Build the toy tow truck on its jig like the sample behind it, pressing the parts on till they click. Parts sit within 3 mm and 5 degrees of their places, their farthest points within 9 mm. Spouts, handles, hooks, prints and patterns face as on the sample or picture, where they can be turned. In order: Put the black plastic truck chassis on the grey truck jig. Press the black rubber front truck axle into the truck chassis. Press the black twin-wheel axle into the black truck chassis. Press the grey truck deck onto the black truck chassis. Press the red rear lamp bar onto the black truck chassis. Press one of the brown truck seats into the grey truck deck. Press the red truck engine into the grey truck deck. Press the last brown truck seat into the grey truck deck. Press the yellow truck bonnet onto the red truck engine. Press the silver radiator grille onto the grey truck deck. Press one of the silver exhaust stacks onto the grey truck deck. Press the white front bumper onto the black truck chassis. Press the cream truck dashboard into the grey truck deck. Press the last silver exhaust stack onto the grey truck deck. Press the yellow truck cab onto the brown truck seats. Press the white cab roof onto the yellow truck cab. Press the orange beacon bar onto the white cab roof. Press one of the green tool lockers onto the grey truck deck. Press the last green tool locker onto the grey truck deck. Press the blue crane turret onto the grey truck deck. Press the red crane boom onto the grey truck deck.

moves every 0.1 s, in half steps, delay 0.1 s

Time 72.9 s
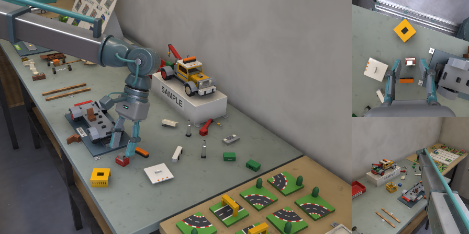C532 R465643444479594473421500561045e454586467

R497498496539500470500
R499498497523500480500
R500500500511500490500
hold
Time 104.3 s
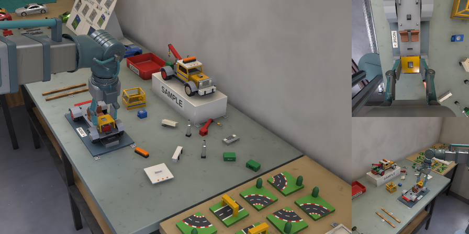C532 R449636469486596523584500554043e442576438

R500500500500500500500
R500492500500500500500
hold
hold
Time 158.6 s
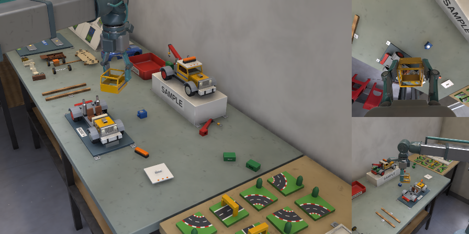C532 R453621504500600500598500479056e441563482

R434500420499398502500
R444498432497412501500
R460500453500438500500
R474502470500460500500
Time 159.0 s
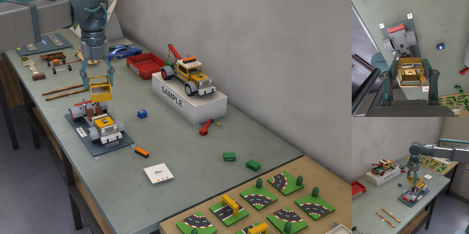C532 R442621491499600500592501538056e430563469

R487516485500480500500
R494534493
R498556499
R500572500
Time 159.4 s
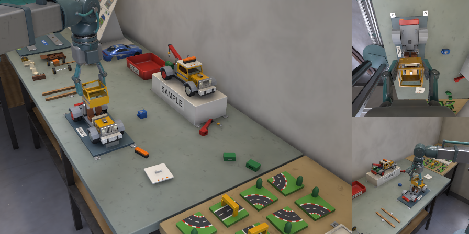C532 R438623487500600500584501554056e427565465

R500568500
R500552500
R500528500
R500512500
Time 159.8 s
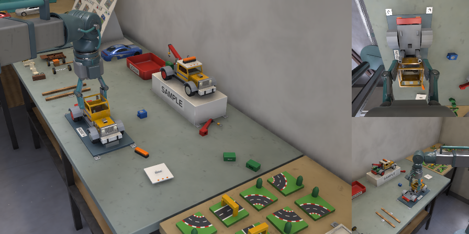C532 R438634487500600499584501554056e427574465

hold
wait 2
R500500500
R500504500498498499500
R498508499
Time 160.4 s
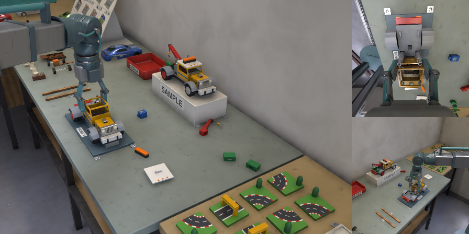C532 R438636487500600500584501554056e427575465

R498510499
R500510500
R500510500
R500510500
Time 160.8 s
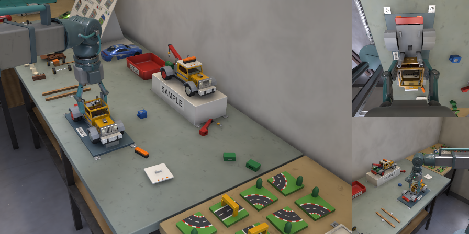C532 R438637487500600499584501555056e427577465

hold
hold
R500510500
R500516500
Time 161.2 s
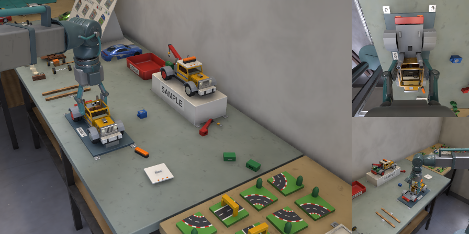C532 R438638487500600499584500555056e427577465

R500522500
R500528500
R500528500
hold
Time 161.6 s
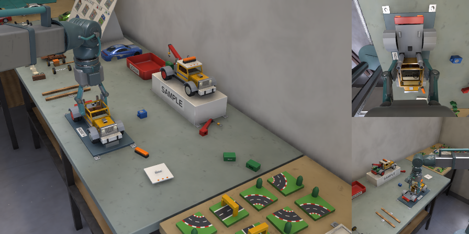C532 R438639487501600499584500555057e427578466

hold
hold
hold
R500512500
R500504500499500502510
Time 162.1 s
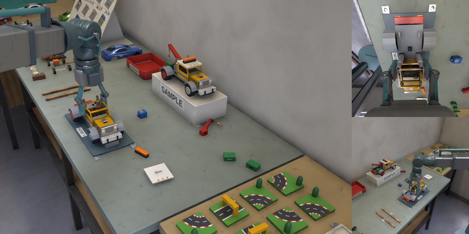C532 R438639487501600499584500555057e427578465

R500500500499500502505
hold
R501494498500500500500
R500498500
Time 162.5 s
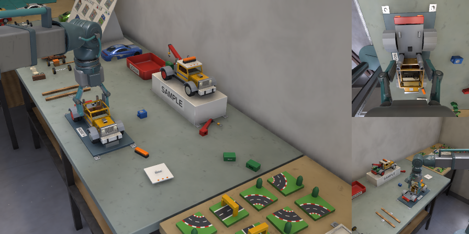C532 R438639487500600499584501555065e427578465

R500500500
R500498500
R500488500
R500474500
R501452498
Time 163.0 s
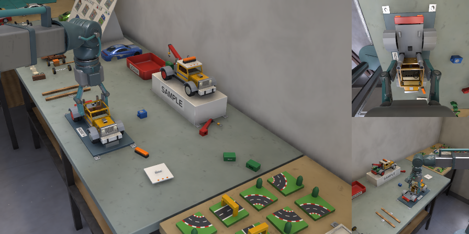C532 R438638487500600499584500555062e427577465

R505436494500500500510
R519440478500502500500
R537456460
R563476432500504500500
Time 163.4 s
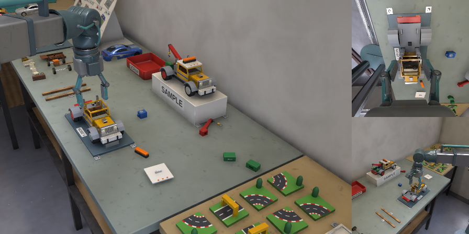C532 R439629485500600499584500555064e427570464

R585490409500506500500
R599498392500508500500
R606502382500508500500
R610512379500508500500
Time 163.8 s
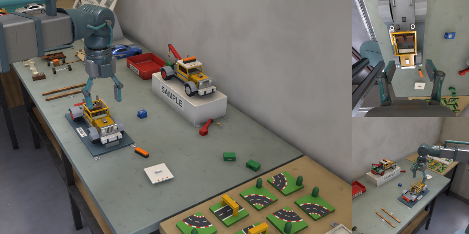C532 R452626472500600499585500552072e437567452

R611526378500508500500
R613552377500508500500
R611574378500508500500
R602588387
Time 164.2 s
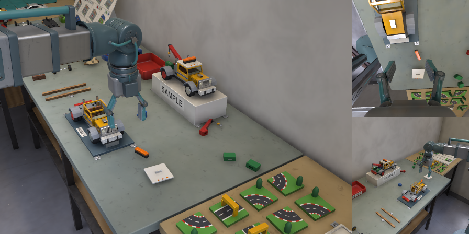C532 R470630452499600500588501548072e453570435

R588590402499506497500
R568574426499504497500
R546554449499504497500
R526530473
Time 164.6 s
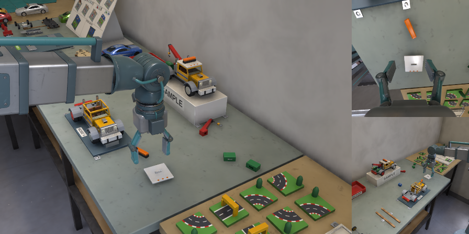C532 R486644435499600500589501545072e466582420

hold
hold
hold
hold
R501506503
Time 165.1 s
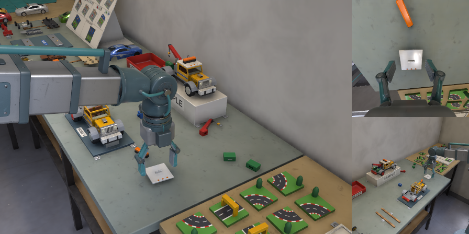C532 R489648431500600500590500544072e469585418

R501514503
R501522503
R502522501
R502516501
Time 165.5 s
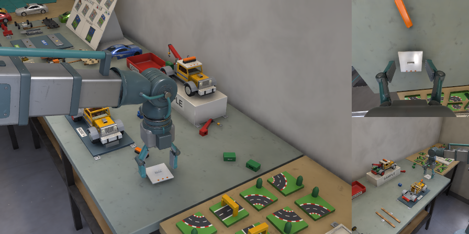C532 R489650432500600500590500544072e469587418

R500510500
hold
hold
R500500500498500499460
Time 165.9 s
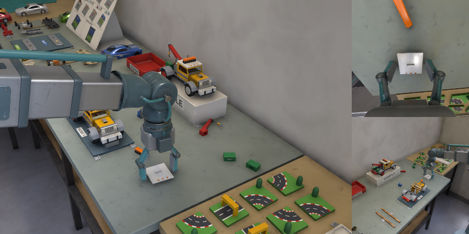C532 R489652432500600500590500544072e469589418

R500500500498500499460
R500500500500500500460
R500500500500500500460
R500500500500500500460
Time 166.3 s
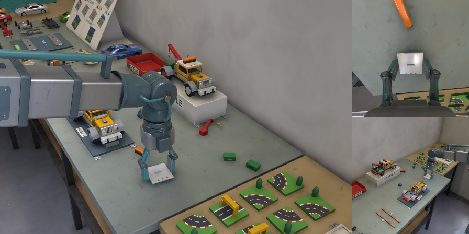C532 R489652432500600500590500544057e469589419

R500500500500500500490
R500500500500500500490
R500500500500500500490
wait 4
R500488500
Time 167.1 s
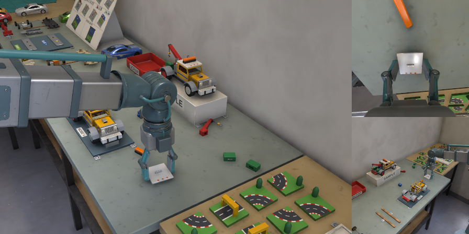C532 R489652432500600499590500544057e469589418

R498472504
R486442516500498500500
R469416534
R443396559500496500500
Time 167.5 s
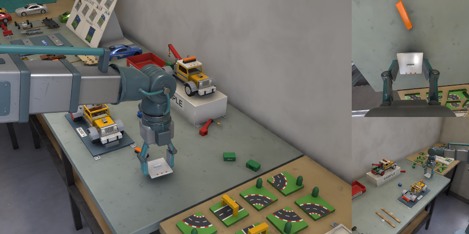C532 R488646433500600499590500544057e468585419

R421392584500494500500
R400408605500492500500
R387430617501492503500
R380458623501492503500
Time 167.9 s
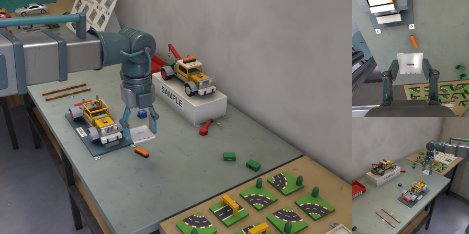C532 R475629447501600499588500547057e458571429

R379478624501492503500
R382494624502492501500
R386500619502494501500
R401500602502494501500
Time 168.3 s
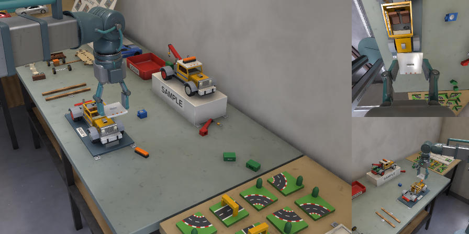C532 R455625467500600499586500551057e442566446

R421500582
R448502555
R471506533499498502500
R487514514
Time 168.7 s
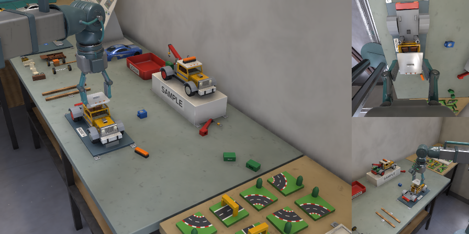C532 R442626480500600499585500553057e430567459

R496520505
R497518501
R500510500
hold
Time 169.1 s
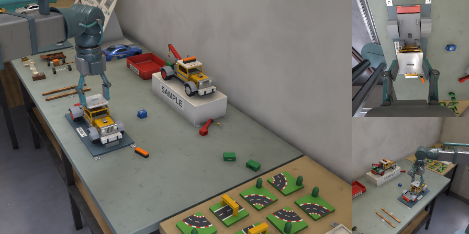C532 R441628482500600499584501554057e429569460

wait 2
R500504500503500499500
R500508500
R500512500
R500512500
